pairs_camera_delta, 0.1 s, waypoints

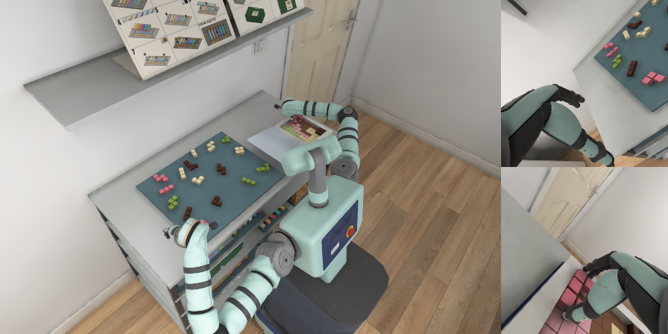R 250 -272 1738, 3 53 85, 66 -65 38, 65, tips 13 4 105, 18 84 106, 3 78 105. L -228 248 1032, -3 67 74, 79 47 -39, 81, tips 13 10 103, 18 -89 104, 3 -90 105. Base. Camera 1134, 3 -67 -74

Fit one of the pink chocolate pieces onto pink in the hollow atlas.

R: position x=+0 y=+0 z=+0 grip=-1 thumb thumb_x=+0 thumb_y=-1 thumb_z=+0 index index_x=+0 index_y=+1 index_z=+0 middle middle_x=+1 middle_y=+0 middle_z=+0 | L: position x=-1 y=+0 z=+0 rotation rx=+0.0 ry=+0.6 rz=+0.2 | base forward=+0 left=+1 turn_left=+0.0
